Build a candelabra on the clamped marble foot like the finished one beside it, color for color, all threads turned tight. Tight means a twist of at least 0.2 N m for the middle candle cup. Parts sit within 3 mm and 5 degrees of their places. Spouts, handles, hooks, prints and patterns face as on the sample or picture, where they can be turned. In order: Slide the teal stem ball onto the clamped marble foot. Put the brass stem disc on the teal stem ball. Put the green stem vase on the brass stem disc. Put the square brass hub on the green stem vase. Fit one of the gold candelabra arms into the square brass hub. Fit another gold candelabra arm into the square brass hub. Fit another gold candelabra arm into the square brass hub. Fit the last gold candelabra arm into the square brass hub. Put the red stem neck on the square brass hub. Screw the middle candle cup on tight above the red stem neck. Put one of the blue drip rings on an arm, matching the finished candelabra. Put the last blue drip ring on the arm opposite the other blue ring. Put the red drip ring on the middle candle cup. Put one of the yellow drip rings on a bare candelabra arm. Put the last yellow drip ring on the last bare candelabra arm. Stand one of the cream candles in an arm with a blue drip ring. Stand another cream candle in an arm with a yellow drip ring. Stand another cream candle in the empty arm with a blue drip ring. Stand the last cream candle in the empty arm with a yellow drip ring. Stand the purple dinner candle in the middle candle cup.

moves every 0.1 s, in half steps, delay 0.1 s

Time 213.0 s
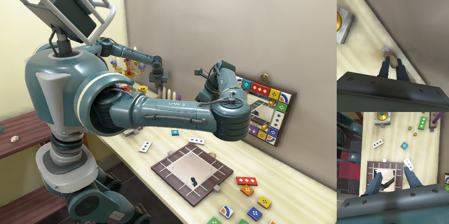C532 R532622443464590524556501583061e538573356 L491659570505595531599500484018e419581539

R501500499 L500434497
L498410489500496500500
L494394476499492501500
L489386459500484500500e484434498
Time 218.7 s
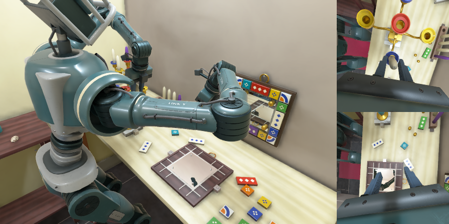C532 R532622443464590524556501583061e538573356 L468617473482596521575500566030e433539517

L501470501
L503448506500502500500
L505430511500504500500e472472496
L515426533501512501500e469476502
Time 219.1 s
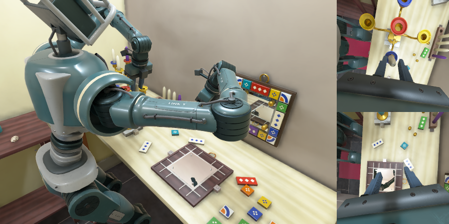C532 R532622443464590524556501583061e538573356 L469608474482596521576500565030e429535517

L525434556503524503500e474490510
L536456579506540503500e480504519
L544476596508552503500e482516525
L549496608510562505500e482526531
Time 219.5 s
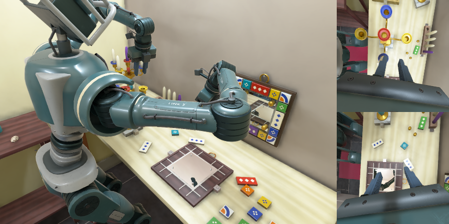C532 R532622443464590524556500583061e538573356 L475596488486595527589500546030e424536521

L552512611511568503500e480530535
L550526609513570502500e478534537
L550534603511570500503e475538537
L552544599511570498500e469542537
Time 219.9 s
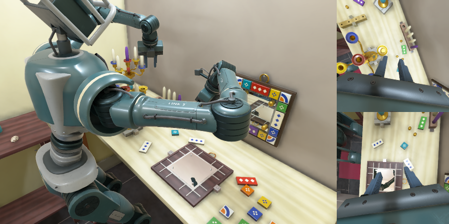C532 R532622443464590524556500583061e538573356 L485599511500593538600501498030e419543529

L552550596511570495500e466544537
L549558594511572495500
L547564588511572495500
L546572581510570493500
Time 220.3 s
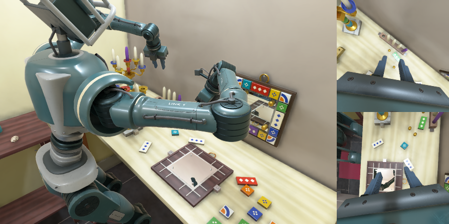C532 R532622443464590524556500583061e538573356 L496610532523589539585501448033e412554537

L544576574507568490500
L538584563506560492500
L531588553504548493500e491554514
L524592540503530494500e504548507
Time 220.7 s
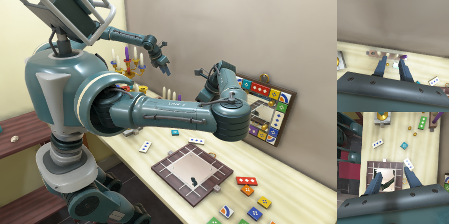C532 R532622443464590524556500583061e538573356 L504628547543586528553501415033e408567541

L518590527502516496500e511546503
L509574513
L504548504
L501528499
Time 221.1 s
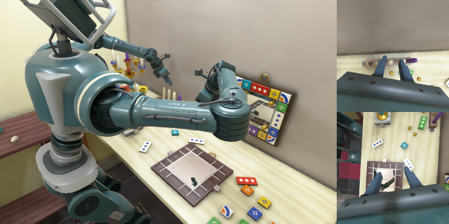C532 R532622443464590524556501583061e538573356 L507644553547585523543501410033e410575542

L501514499
hold
hold
hold
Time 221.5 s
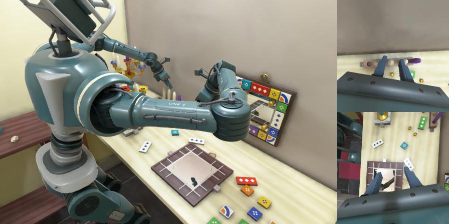C532 R532622443464590524556501583061e538573356 L507647552547585523543501410033e410576542

L499514499499492501496
L499532499497486500500
L499552499
L500564500500496500500
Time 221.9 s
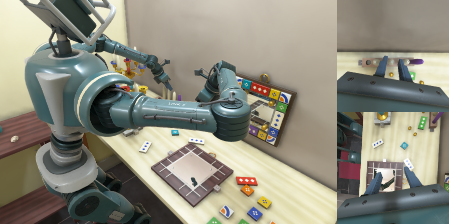C532 R532622443464590524556501583061e538573356 L507654552546585525549500413029e412579541

L500554500
L500536500
L500518500
hold
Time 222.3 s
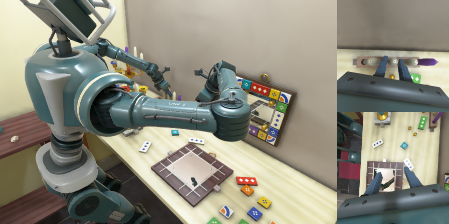C532 R532622443464590524556501583061e538573356 L507662552546585526550500413029e414584541

hold
L500498500500500500483
hold
L500500500
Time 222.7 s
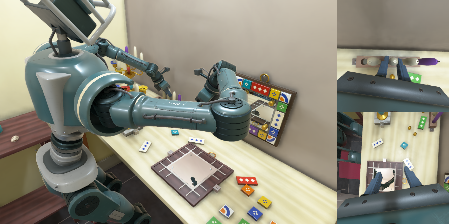C532 R532622443464590524556501583061e538573356 L507662552546585526550500413017e414584541

hold
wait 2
L500486500
L500470500e494480503
Re500494503 L500452500e493470504
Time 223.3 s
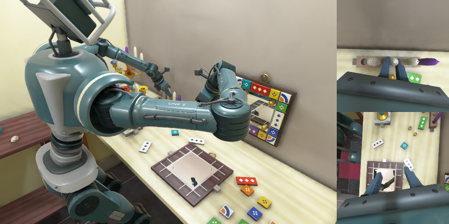C532 R532622443464590524556501583061e538573356 L507660552546585526550500413016e413582541

L499440499500498500500e491466503
L496424496497492500500e489460502
L493414490493482498500
L491406484486462497500
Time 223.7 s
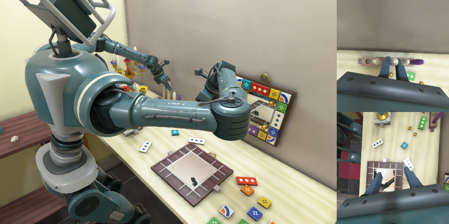C532 R532622443464590524556501583061e538572356 L506646552545585527553499415016e410573542

L485408478479442498500
L480416472473430498500
L476424465470420500500e517454486
L469432458469414502500e520452484
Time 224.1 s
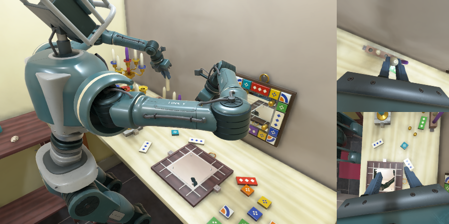C532 R532622443464590524556501583061e538572356 L503627547534589530585485449016e411564540

L465436451470410503500
L458442446470408506500
L451448442471406510500
L448454439473406512500e512466483
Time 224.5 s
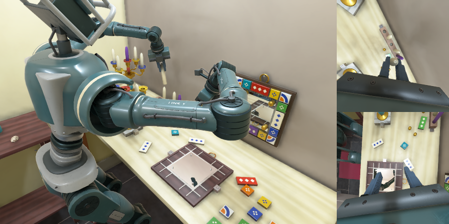C532 R532622443464590524556501583061e538572356 L494613536511596525597484517016e415557537

L444456435474404513500e506466486
L441460434477404516500e499474490
L439464432480404519500e492480494
L434470430482406519500e482482498
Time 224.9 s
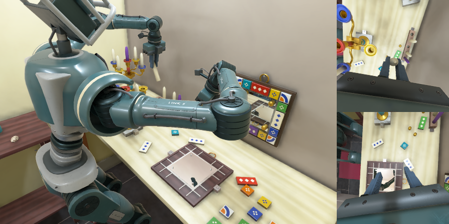C532 R532622443464590524556501583061e538572356 L482604522489599507562501578016e415550534

L432472430485408522500e472482502
L427476428485408525500e465482503
L426480430488410525500e453484506
L422482428492412527500e445486505
